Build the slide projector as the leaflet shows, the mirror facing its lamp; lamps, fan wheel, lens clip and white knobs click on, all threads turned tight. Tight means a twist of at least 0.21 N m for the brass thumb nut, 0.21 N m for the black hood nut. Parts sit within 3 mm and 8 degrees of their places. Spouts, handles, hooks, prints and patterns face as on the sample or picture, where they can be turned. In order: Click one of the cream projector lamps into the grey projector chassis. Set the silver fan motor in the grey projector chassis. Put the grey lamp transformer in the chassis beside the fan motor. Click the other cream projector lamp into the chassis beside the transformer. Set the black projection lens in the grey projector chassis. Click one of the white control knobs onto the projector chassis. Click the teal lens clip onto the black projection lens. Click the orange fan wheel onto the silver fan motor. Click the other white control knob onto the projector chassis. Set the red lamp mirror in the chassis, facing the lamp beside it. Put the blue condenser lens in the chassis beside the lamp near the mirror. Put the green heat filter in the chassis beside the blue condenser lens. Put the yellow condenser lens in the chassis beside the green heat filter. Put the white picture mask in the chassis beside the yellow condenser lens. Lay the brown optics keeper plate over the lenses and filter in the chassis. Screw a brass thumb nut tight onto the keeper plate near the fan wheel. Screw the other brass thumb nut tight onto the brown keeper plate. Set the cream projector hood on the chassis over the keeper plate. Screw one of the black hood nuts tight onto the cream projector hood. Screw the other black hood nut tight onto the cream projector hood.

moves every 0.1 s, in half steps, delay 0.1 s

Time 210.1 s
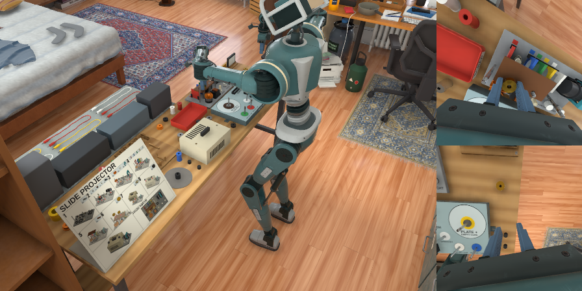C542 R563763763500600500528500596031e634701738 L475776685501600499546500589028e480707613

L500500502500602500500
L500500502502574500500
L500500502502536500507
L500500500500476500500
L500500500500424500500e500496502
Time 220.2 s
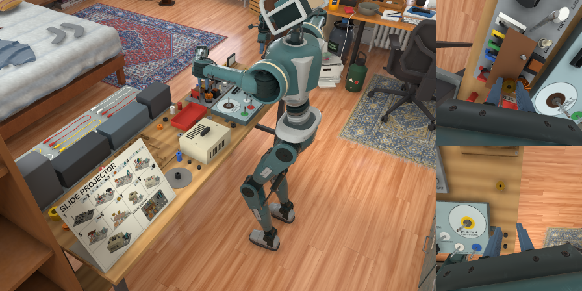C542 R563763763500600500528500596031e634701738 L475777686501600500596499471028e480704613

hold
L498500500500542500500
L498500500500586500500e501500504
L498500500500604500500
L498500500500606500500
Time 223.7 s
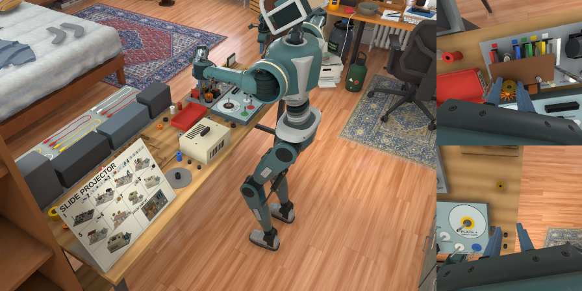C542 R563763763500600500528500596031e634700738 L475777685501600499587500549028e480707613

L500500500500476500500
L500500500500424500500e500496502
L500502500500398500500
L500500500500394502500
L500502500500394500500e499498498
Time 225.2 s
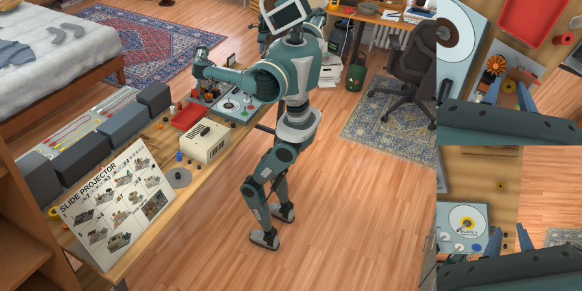C542 R563763763500600500528500596031e634701738 L475777686501600500400501506035e480706612

L500500500498394500500
L502500500500394500500
L500500500500394502500
L500500500500392500500e500496502
L500500500500394500500
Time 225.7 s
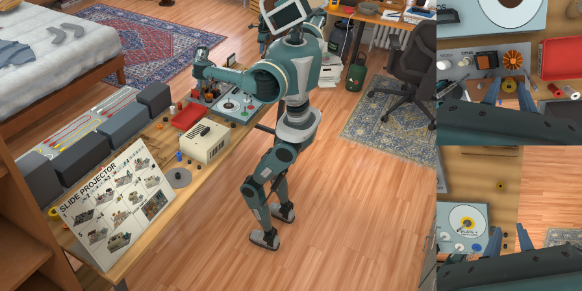C542 R563763763500600500528500596031e634701738 L475777686500600500439500421035e480706613

L500500500498396500500
L500500500498396500500e503496505
L500500500500394500500
L498500500500394502500
L500500498500394500500
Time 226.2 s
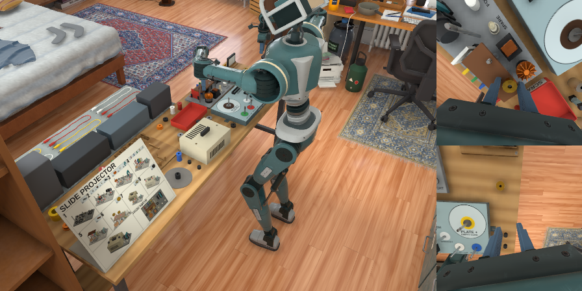C542 R563763763500600500528500596031e634700738 L475777686500600499531499405035e480705613

L500500500500394500500e500496502
L500500500500394500500
L500500500500398500490
L500500500500426500500
L500500500498458500500e503494505
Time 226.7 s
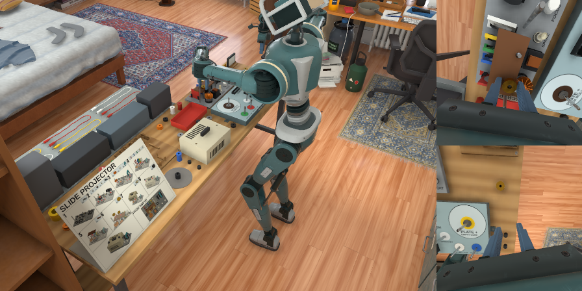C542 R563763763500600500528500596031e634701738 L475777685501600500592499460029e480705613

L500500502500480500500
hold
hold
hold
hold
L500500502500544500500
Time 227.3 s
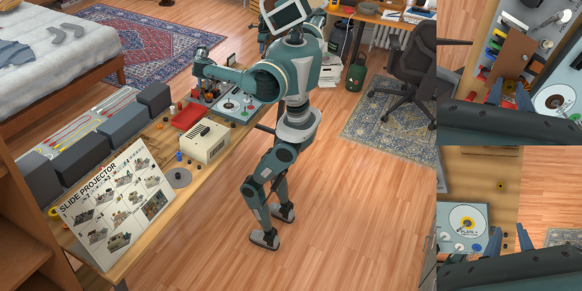C542 R563763763500600500528500596031e634701738 L475777685501600499596499472028e480704613

L500500502500588500500
L500500502502608500500
L500500502502608500500e499496496
L500500502502610500500
L500500502500608500500
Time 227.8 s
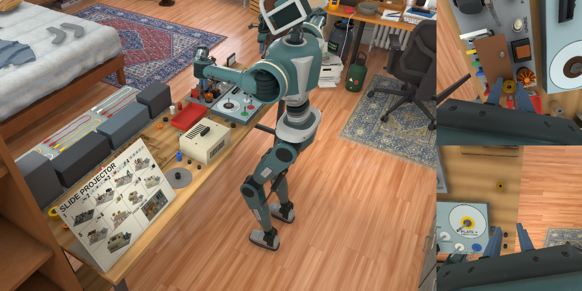C542 R563763763500600500528500596031e634700738 L475777685500600500538500407028e480705613

L500498502500604500500
L500498502500606500500e500498498
L500498502502608499500
L500498502502606499500
L500498502500606500500e500498498
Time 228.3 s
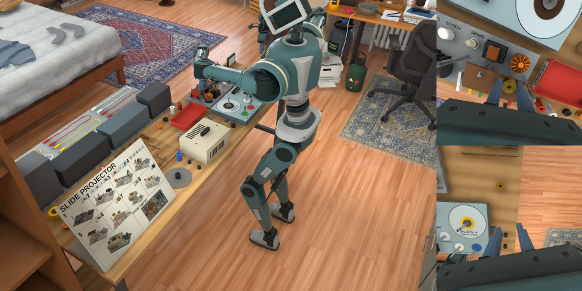C542 R563763763500600500528500596031e634700738 L475777685500600500444500417028e480706613

L500498502500606500500
L500498502502606500500
L500498500502606499500e498498500
L500498500500606498500
L500498500500606500500
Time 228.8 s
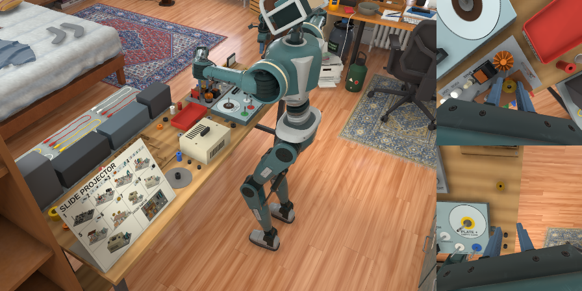C542 R563763763500600500528500596031e634700738 L475777685501600500400501500028e480706613

L500498502502606500500
L500498502502606500500e500498502
L500498500500606500500
L500498500500606500500
L500498500500606498500e500498498
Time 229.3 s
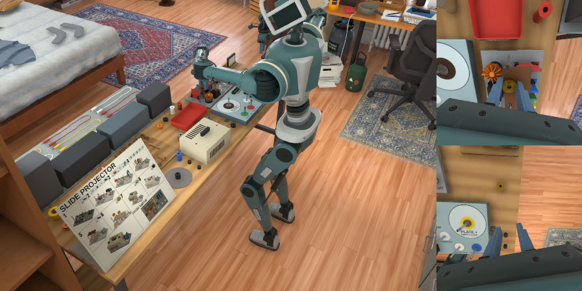C542 R563763763500600500528500596031e634701738 L475777685501600499444501583028e480707613

L498498501502606499500
L498498501502606500500
L498498501502606500500e500498502
L498498501500606500500
L498498501502606500500
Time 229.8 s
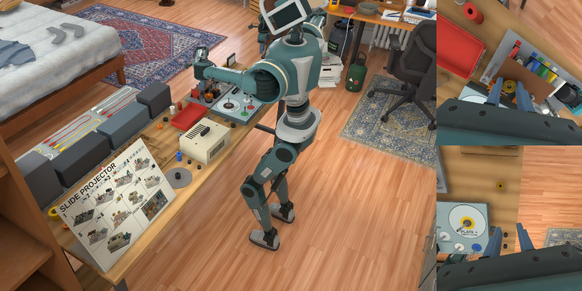C542 R563763763500600500528500596031e634701738 L475777685501600499537501593028e480707613

L500498502502606500500
L500500500500486500500e500500500
hold
hold
hold
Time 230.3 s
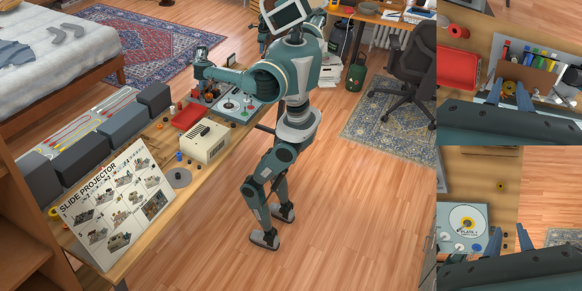C542 R563763763500600500528500596031e634701738 L475777686501600499548500588028e480707613

hold
L500500498500500500490
L500500498500500500490
L502500499498500500490
hold
L502500500500502500500
L500500498500512500500
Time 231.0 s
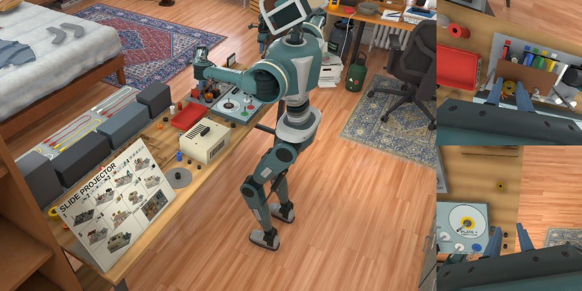C542 R563763763500600500528500596031e634701738 L475777686501600499548500588028e480707613

L500500498500524500500
L500500498500528500500
L500500498500524500500
L500500498500516500500
hold
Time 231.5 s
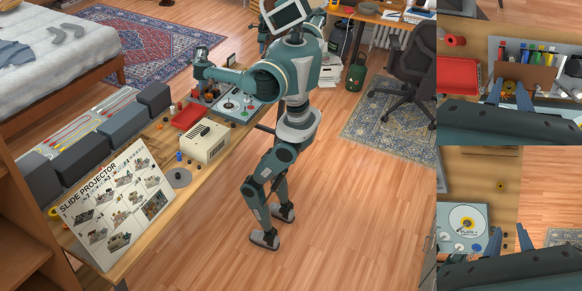C542 R563763763500600500528500596031e634701738 L475777686501600499563500578028e480707613

hold
L500500500498504500510
L500500500498504500509
L500500500500502500500
hold
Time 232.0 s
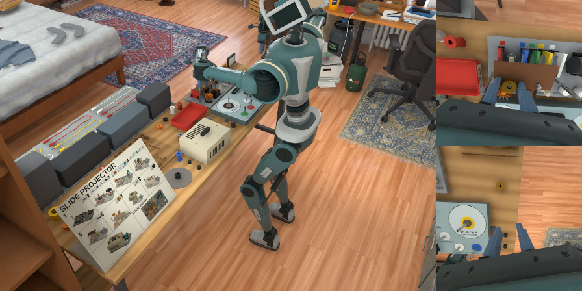C542 R563763763500600500528500596031e634701738 L475777685501600499564500577037e481707613

R498500500500500500515 L500498500
R489506502500494500500 L500476500
R478512505500484500500 L499450498
R465518508500476500500 L493430484500498500500e482460479
R455522510500470500500 L490428465500494500500e472454461
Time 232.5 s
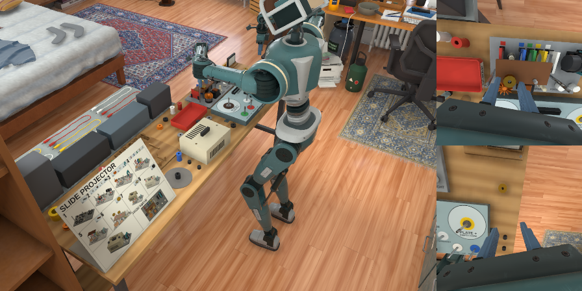C542 R559766764500600499518501598046e630702740 L475768684501600499564500577037e478702611

R450526511500468500500 L482448436500490500500e462462434
R448528511500468500500 L474476410500488500500e456478414
R448536511500468500500 L469496396499486498500e460488400
R450546511502468500500 L469500396500484498500
R458564511502472500500 L469502394500484500500
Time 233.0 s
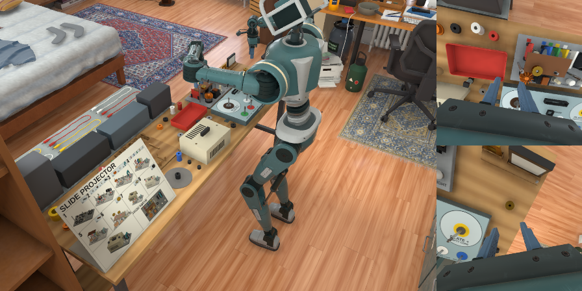C542 R545775766500600499488501599046e616707743 L468761661501600500554500584037e469696587

R468576507500478500500 L469504394498484500500
R481572504500486500500 L467504394498484500500
R491552502 L469504396498484500500
R498528501 L469502396498484500500e505496399
L469502394500484500500e512496402
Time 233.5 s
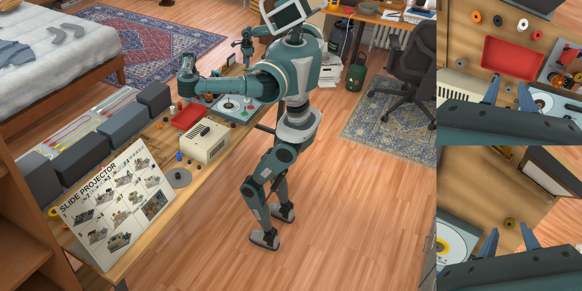C542 R540790767500600499477501597046e608713743 L460761633501600500541500591037e467696559

L469504394500484500500e519498400
L469504396498486500500e526500407
R500500500 L466502398500486500500
L469504396500484500500
L468500398500484500500
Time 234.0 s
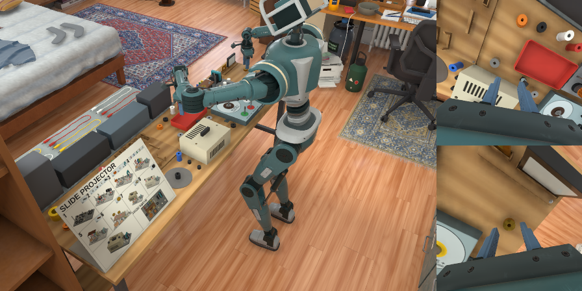C542 R540791767500600499477501597046e608714743 L452762605500600500528500596037e475697534

L469504394498484500500
L469504396498484500500
L468502398500484500500
L468502398500484500500e548500445
L468502400498486501500e541498454
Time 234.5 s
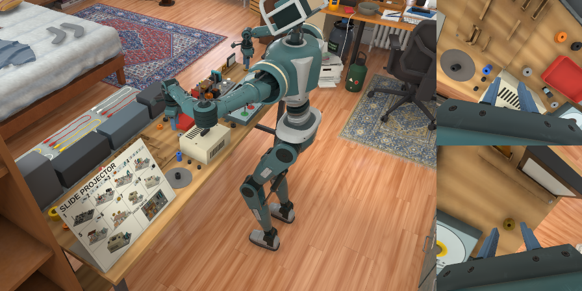C542 R540790767500600499477501597046e608713743 L445763577501600500513500599037e487698516

R500500500 L473502414498488501500
L480502436500490500500
L489502467
L496500489
L500500500
